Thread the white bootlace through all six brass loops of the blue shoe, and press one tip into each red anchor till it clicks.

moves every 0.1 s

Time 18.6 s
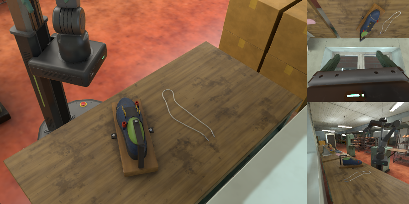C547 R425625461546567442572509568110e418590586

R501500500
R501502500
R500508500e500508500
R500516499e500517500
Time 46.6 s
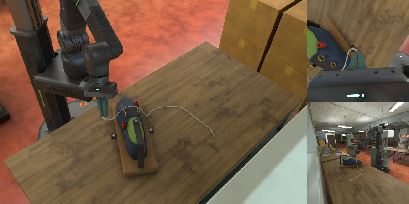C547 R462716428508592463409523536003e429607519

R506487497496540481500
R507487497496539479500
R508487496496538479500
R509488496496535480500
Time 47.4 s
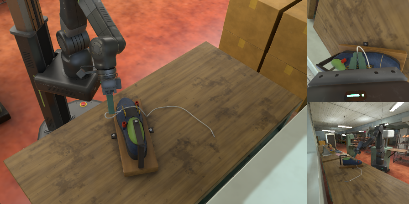C547 R470710426511584448482554582003e428606522

hold
hold
R505500501
R510501502501501500500
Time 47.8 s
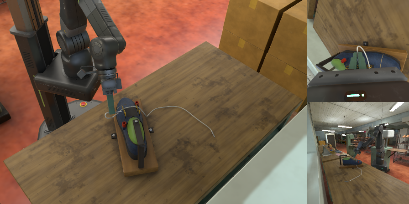C547 R470710426512585448482553583003e429607522

R512501503
R513501503
R512501503
R510501502
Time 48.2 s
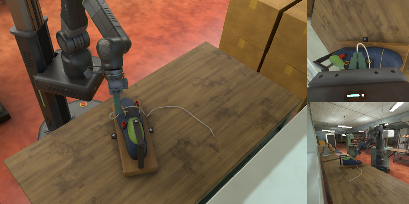C547 R476711427511585449483553583003e431607521

R506500502
R502499501500500500522
hold
hold
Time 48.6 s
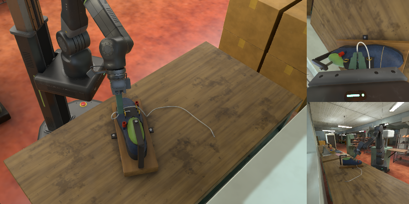C547 R477711427511585449482553583003e432607521

hold
hold
hold
R501500501
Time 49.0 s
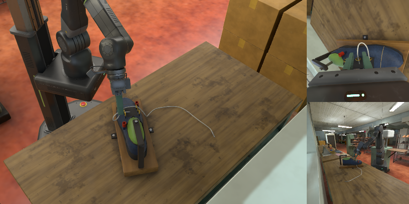C547 R477711427511585449482552583025e432607521

R508500503
R514500504
R515500503
R512500502
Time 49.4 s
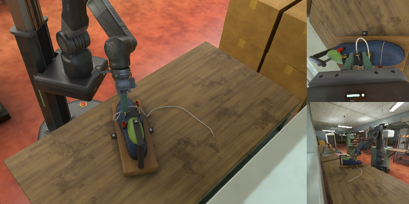C547 R482711429511585449483552583025e434608520

R506501501
R502501500
hold
hold
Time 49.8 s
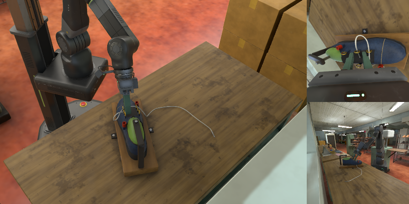C547 R484711429511585449482553583025e435608519

R500500500500500500475
hold
hold
hold
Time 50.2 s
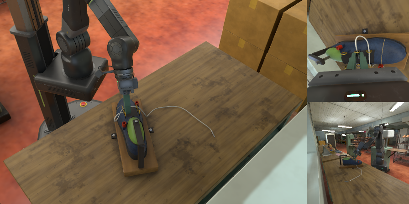C547 R484711428511585449482553583004e435608519

hold
hold
hold
hold
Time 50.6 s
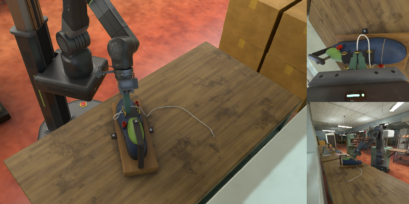C547 R484711428511585449482553583003e435608519

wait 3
R504499502
R509498503
R512498503
R511499502
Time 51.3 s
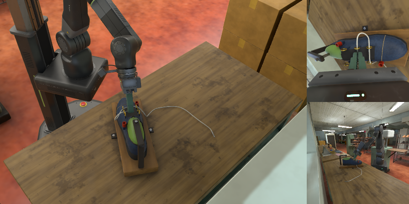C547 R487711429511585449482553583003e436608519

R507500501
R502500501500499500510
R500500501500500500508
hold
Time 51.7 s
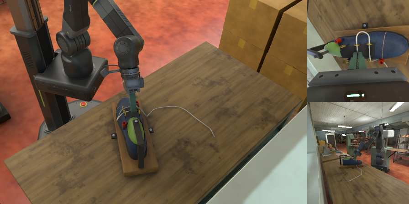C547 R489711430511585449482552583003e437609519

hold
hold
hold
R498499500
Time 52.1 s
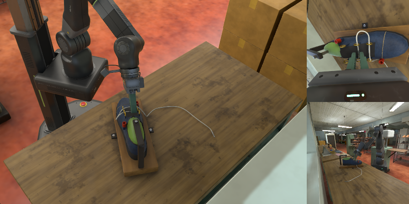C547 R489711430511585449482552583011e437609519

R493499499
R488499498
R487500499
R490500500
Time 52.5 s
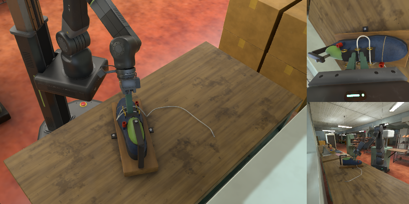C547 R485711429511585449482552583011e435608519

R495500499
R498501499
R500501500
hold
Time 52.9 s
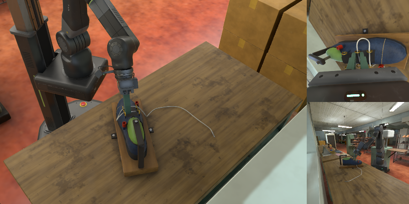C547 R484711428511585449482553583011e435608519

hold
R500501500500500500489
hold
hold
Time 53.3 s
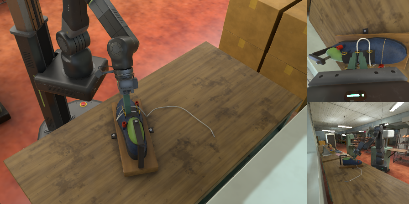C547 R484711428511585448482553583004e435608519

hold
hold
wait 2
R500497502
R500494504
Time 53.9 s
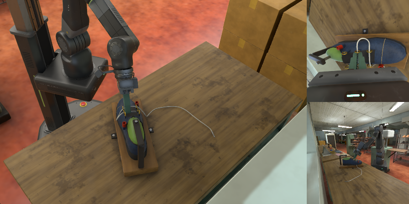C547 R484711429511585449482553583003e434608520

R505495504
R510499504
R512502503
R511501502
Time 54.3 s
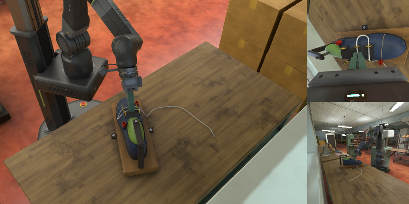C547 R488710430511585449482553583003e436608520

R507500501
R502500501500499500520
hold
hold
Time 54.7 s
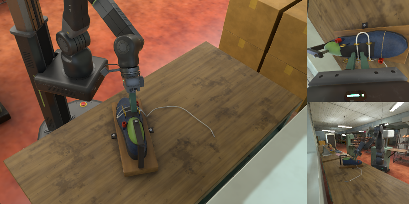C547 R489710430511585449482552583023e436608520

hold
R501500501
R508500502
R515501502
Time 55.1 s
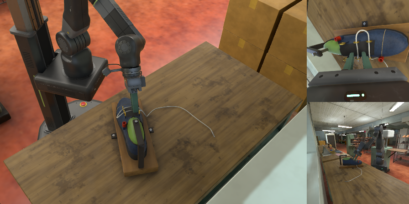C547 R491711431511585449482552583023e437608519

R516502502
R513502502
R507501501
hold
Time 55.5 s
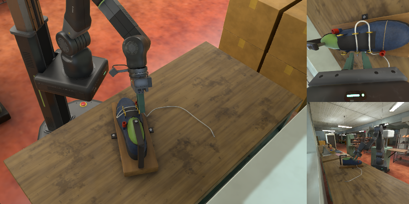C547 R496712431511585449482552583023e441610518

hold
R499499501500500500477
hold
R500499501
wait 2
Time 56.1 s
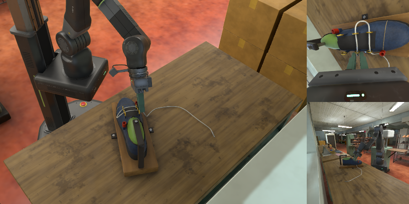C547 R496712431511585449482552583004e441610518

hold
hold
hold
R509499502
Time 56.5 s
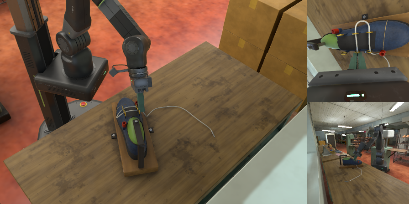C547 R496712431511585449482552583003e441610518

R519499504
R530504506504500501500
R536510508509500501500
R539518509514500502500
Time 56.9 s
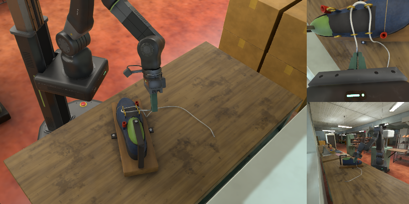C547 R510715434509590457481544588003e448612516

R540523509518500503500
R540524509520500503500
R537524509520500503500
R526525507518500503500
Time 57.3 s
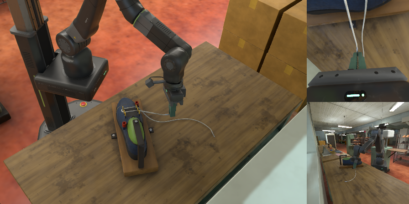C547 R527726438503599484479516596003e465623506

R513525504515500502500
R495520500511500501500
R481515498508500501500
R480512498505500501500
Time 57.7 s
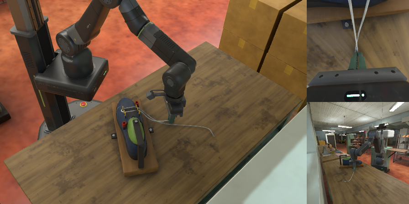C547 R524734438500600500479500598003e470629498

R488510499
R495505500
R498501501499500500511
hold
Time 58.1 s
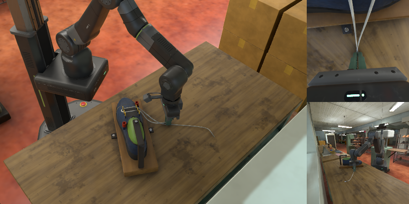C547 R522736438500600500479500598003e470629497

hold
hold
hold
hold
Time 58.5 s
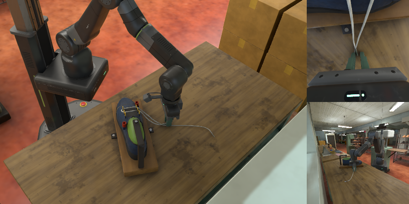C547 R522736438500600500479500598014e470629497

R497501500
R490501499
R483501498
R480501498
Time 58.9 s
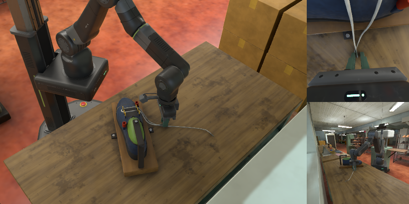C547 R518736437500600500479500598014e468628497

R481501498
R488501499
hold
hold
